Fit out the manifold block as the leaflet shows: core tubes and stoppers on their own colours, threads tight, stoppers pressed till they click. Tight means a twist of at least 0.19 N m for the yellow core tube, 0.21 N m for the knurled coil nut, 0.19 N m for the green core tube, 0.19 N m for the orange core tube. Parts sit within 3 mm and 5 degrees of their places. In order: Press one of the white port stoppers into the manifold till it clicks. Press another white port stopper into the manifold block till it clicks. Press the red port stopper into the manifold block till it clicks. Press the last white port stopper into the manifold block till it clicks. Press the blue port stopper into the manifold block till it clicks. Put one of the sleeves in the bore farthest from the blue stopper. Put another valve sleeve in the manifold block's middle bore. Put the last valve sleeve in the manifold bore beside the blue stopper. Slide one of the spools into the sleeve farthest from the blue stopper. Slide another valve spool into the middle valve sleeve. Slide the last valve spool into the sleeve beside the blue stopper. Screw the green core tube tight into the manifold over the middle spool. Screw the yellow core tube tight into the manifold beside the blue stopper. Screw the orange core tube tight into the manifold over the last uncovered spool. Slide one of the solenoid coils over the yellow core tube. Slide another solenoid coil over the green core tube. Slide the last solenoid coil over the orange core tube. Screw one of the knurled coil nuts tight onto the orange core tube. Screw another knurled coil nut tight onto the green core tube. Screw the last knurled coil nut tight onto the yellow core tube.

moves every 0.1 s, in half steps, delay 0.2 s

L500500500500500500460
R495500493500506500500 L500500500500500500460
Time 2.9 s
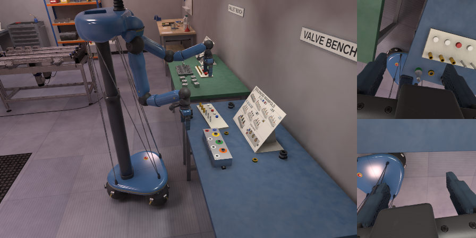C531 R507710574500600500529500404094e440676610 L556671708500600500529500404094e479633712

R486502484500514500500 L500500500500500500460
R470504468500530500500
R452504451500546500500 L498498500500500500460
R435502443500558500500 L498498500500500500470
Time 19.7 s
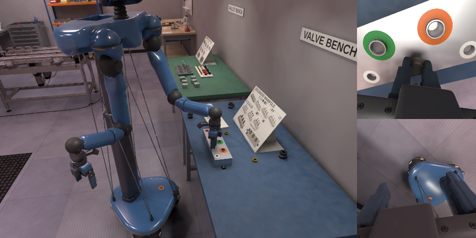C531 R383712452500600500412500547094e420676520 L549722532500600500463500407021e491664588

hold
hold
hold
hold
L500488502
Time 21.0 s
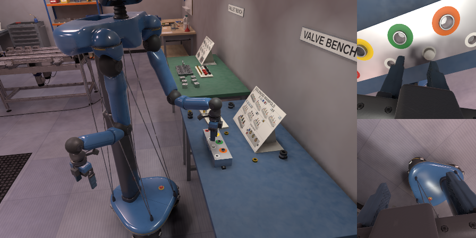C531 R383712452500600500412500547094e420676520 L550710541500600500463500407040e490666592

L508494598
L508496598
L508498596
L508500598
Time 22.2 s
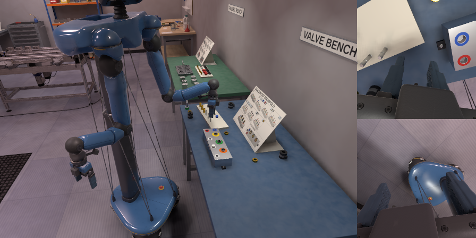C531 R383712453500600500412500547094e420676520 L555708605500600499463499407040e479674616

L508510598
L509512598
L510514596
L508516596
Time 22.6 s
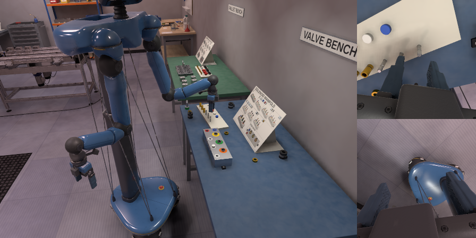C531 R383712453500600500412500547094e420676520 L556710627500600499463499407040e480673621

L508518598
L508522598
L509526598
L508530594
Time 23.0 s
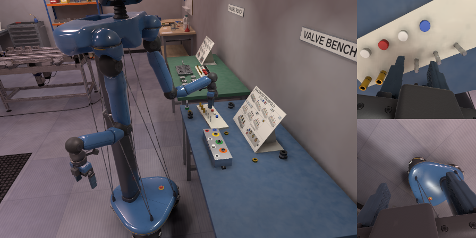C531 R383712452500600500412500547094e420676520 L558714648500600499463499407040e483672626

L507532586
L507530568
L504526545
L503518525
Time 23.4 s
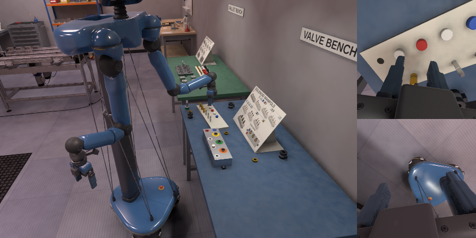C531 R383712453500600500412500547094e420676520 L559721669500600499463499407040e488670634

L501506510
hold
hold
hold
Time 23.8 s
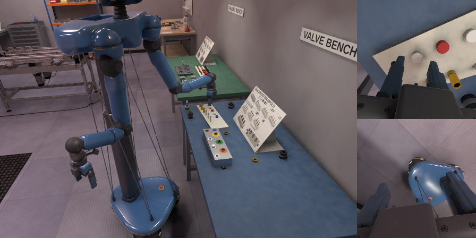C531 R383712453500600500412500547094e420676520 L560725676500600500463500407040e490668637

hold
L502508498
L502516498
L500526498
